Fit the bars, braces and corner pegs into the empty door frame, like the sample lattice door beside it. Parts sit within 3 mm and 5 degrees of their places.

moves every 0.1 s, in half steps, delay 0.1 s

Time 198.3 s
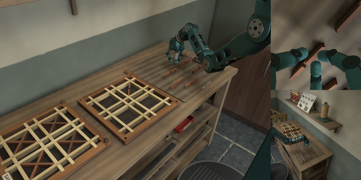C536 R564664549498600501581502441015t500477653i510506653m489506652e595626476

R576510553500518497500
R562510545500516497500
R545510532500512497500
R529508522501508499500
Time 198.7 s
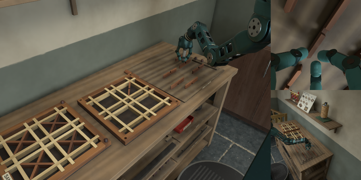C536 R579666560499600500573500431015t500477653i510506653m489506652e602621483

R514506511
R504502504500502500500
R500500500
hold
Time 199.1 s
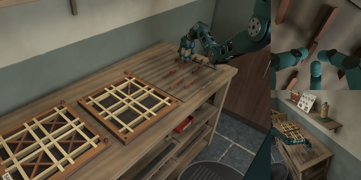C536 R582667562500600500571500429015t500477653i510506653m489506652e603620485

hold
hold
hold
R499502499
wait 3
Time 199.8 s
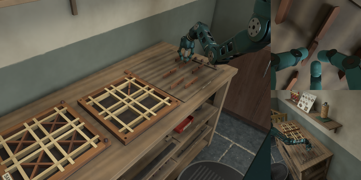C536 R581668562500600500571500429015t500477653i510506653m489506652e603620485

Ri503502500m497502500
hold
hold
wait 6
R501510501
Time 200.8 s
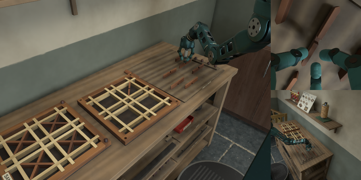C536 R582668562500600500571500429020t500476653i513508653m486508652e603620485

R501520501500498500500
R501528501
R500528500
R500524500
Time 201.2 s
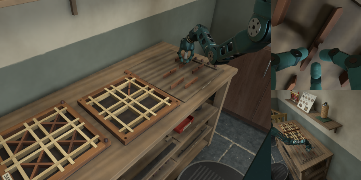C536 R582672562500600500571500430020t500476653i513508653m486508652e603620485

R500518500
hold
hold
hold
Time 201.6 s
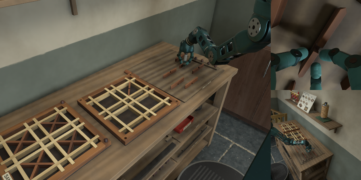C536 R582675562500600500571500430020t500476653i513508653m486508652e603620484

Rt500505500i497498500m503498500
hold
hold
Rt500502500i496498500m503498500
Rt500502499i496498499m503498499
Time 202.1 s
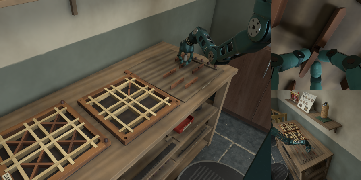C536 R582675562500600500571500430013t500481653i511506653m489506653e603620484

Rt500503499i496498499m503498500
Rt500504498i495497498m503498500
Rt500505498i494497497m503498500
Rt500506498i494497497m504497499
Rt500507497i494496496m506496496
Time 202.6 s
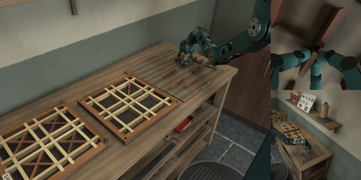C536 R582675562500600500571500430008t500481653i508504652m491505653e603620484

hold
Rt500508496
hold
R500492500
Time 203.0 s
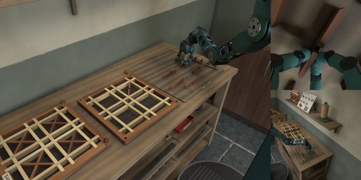C536 R582675562500600500571500430007t500482653i507504651m493504652e603620484

R500484500
R500472500
R500464500
R500464500
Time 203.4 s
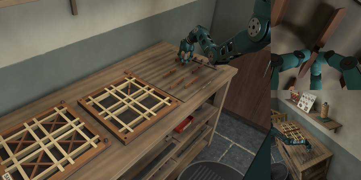C536 R582672562500600500571500430006t500482652i507504651m493504652e603620485

R500472500
R500484500
hold
hold
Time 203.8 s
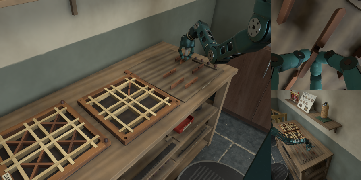C536 R582666562500600500571500430006t500482652i507504651m493504652e603619485

hold
R494486500513492501500
R486474503527480504500
R476462505543464505500
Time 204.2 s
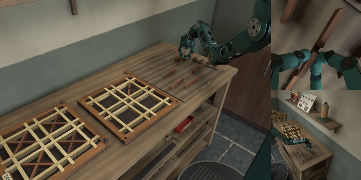C536 R581664562499600506574504433006t500482652i507504651m493504652e603620484

R468456508551452504500
R461458509551444499500
R458464512548440493500
R452468512546438486500
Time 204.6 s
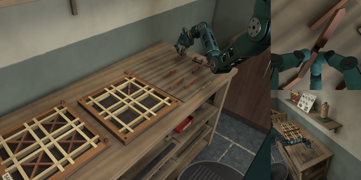C536 R574655565490592538592523468006t500482652i507504651m493504652e604628476

R448472511545438482500
R444474510543438478500
R442476508542440476500
R441478504540440472500
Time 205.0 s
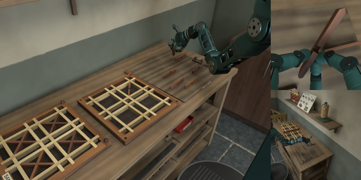C536 R562649568480578559598512517006t500482652i507504651m493504652e602628475

R439480500540440469500
R436482494540442467500
R435484490542444465500
R432486485542446462500
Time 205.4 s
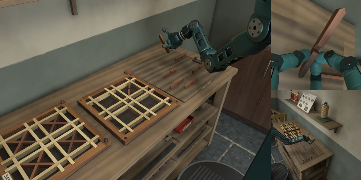C536 R549645568469565569581480555006t500482652i507504651m493504652e598626477

R432486479540446461500
R431488473539446457500
R431492468537448455500
R431494459537448455500
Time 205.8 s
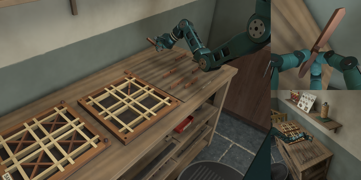C536 R534642563459555573545443569006t500482652i507504651m493504652e591625477

R434494451537448455500
R438496443536450454500
R439500436534450453500
R443502429534450453500
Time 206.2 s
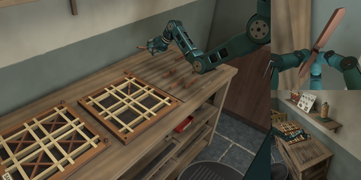C536 R521641552450551570497418558006t500482652i507504651m493504652e582625472

R447504425533448451500
R453506419531448450500
R457506415531448450500
R464510410530448451500
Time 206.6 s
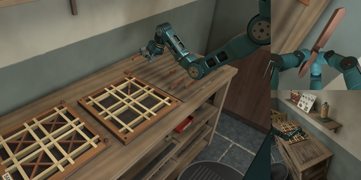C536 R510642536443555562450418527006t500482652i507504651m493504652e575626464

R470512407527446451500
R477514406524444451500
R482514406524444451500
R491518405522442451500
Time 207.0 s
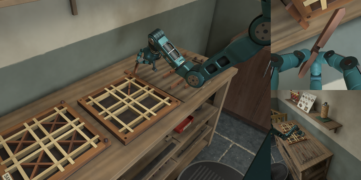C536 R504645516442564550422439487006t500482652i507504651m493504652e571630453

R495520404522442451500
R501522407517440453500
R504524409516440454500
R508526414513438454500
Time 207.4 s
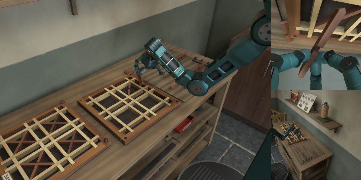C536 R503650496448577536421472446006t500482652i507504651m493504652e571634443

R512528415512438453500
R517530419507438452500
R518534423503438453500
R518536429498438453500
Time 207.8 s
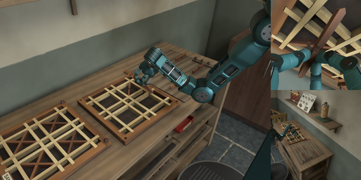C536 R507656478463590522448500414006t500482652i507504651m493504652e573637435

R520540436493440452500
R514540450490450455500
R511536466488464461500
R508530477489476471500
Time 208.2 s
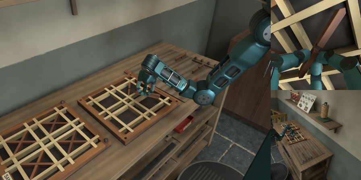C536 R511664466489599508487507401006t500482652i507504651m493504652e573637431

R505522486492484479500
R503510491497492489500
hold
hold
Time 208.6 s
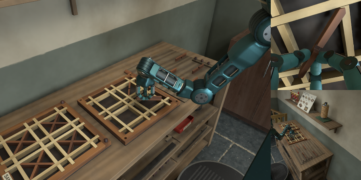C536 R512668463502600503497503400006t500482652i507504651m493504652e571636431

hold
R499504501
R499508501
R500510500
R500508500
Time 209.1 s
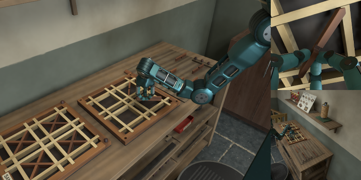C536 R512669463502600503497503400006t500482652i507504651m493504652e571636431

R500508500
R500510500
hold
hold
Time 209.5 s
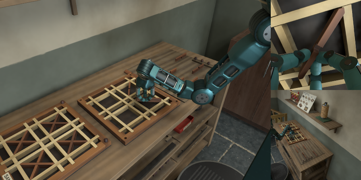C536 R512671463502600503497503400006t500482652i507504651m493504652e571636431

Rt500501500m504498498
Ri495497497
Rt500502500
R500498500t500505499
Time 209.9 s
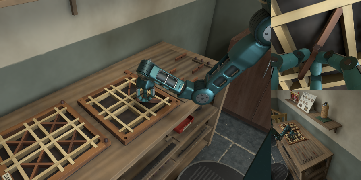C536 R512671463502600503497503400007t500480653i506504651m493504652e571636431

R500496500t500507498
R503496500t500508497
R504498501t500508497
hold
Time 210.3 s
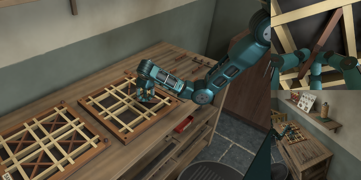C536 R512671463502600503497503400006t500481654i506504651m493504652e571636431

R500502500t500507497
R500508500t500506497
R501512499t500505497
hold
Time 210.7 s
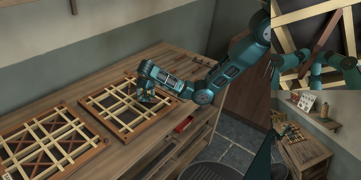C536 R512671463502600503497503400006t500481653i506504651m493504652e572636431

hold
Rt500502499
Rt500503499
R500502500t500504499
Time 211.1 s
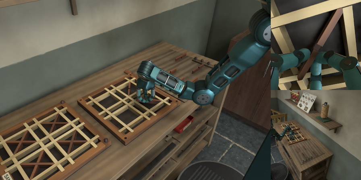C536 R513672463502600503497503400007t500481653i506504651m493504652e572637431

R500508500t500506498
R500514500t500508497
R500514500t500509496
R500512500t500509496
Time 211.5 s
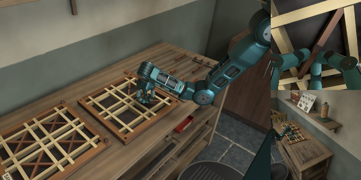C536 R512674463502600503497503400007t500481653i506504651m493504652e573637431

Rt500509496
Ri496498498
R501500501
hold
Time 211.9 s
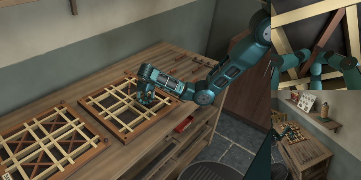C536 R512676463502600503497503400006t500482653i506504651m493504652e573637431

hold
hold
hold
R503500500
hold
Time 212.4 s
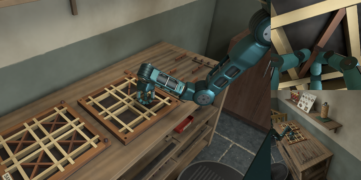C536 R512676463502600503497503400006t500482653i506504651m493504652e573637431

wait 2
Rt500497499i503502500m497502500
hold
Rt500496499
Rt500496499i503502500m497502500
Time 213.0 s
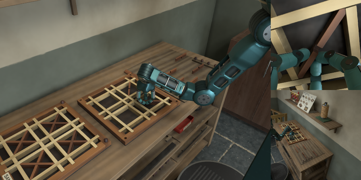C536 R513676463502600503497503400010t500479652i508505651m491505652e573637431

Rt500496500i502501500m499501500
Rt500498501i501501501
Rt500500501
Rt500501501
hold
